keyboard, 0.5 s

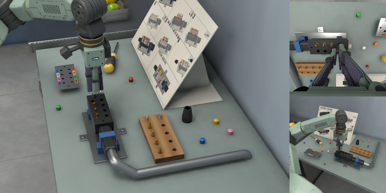R -136 788 1104, 1 100 0, -25 0 97, 4. Camera 905, 0 60 80, 100 0 0

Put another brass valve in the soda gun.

> a4 f8 w2 x4
